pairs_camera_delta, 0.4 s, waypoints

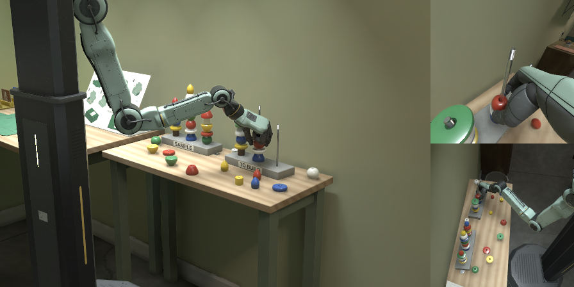R 171 -5 2228, 13 74 66, 96 8 -28, 25, tips 20 25 149, 20 82 150, 8 54 76, -13 52 68. Camera 738, 0 -96 -28

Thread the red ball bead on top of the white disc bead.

position x=+1 y=+0 z=+0 rotation rx=+0.0 ry=-2.3 rz=-0.7 grip=+1 thumb thumb_x=+0 thumb_y=-1 thumb_z=+0 index index_x=+0 index_y=+1 index_z=+0 middle middle_x=+0 middle_y=+0 middle_z=+0 ring ring_x=+0 ring_y=+0 ring_z=+0
